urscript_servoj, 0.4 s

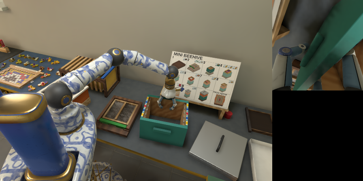R joints 37 78 -61 66 64 70 101, 304 -535 108, -2 1 -100, -96 27 2, 51, tips 0 -33 147, 29 17 147, -29 17 147. Torso joints 583. Base. Camera -516 -320 884, 78 -2 -62, -2 -100 0
servoj([0.6472, 1.3573, -1.0646, 1.1522, 1.1231, 1.2203, 1.7547])
rq_move(163)
set_thumb([0.000, -0.033, 0.147])
set_index([0.029, 0.017, 0.147])
set_middle([-0.029, 0.017, 0.147])
set_torso([0.583])
set_base([0.000, 0.000, 0.0000])

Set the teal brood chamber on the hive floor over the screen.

servoj([0.6542, 1.4230, -1.0795, 1.0594, 1.0761, 1.2481, 1.8404])
rq_move(255)
set_thumb([0.000, -0.003, 0.134])
set_index([-0.007, -0.004, 0.127])
set_middle([0.006, -0.003, 0.127])
set_base([0.000, 0.000, 0.0001])
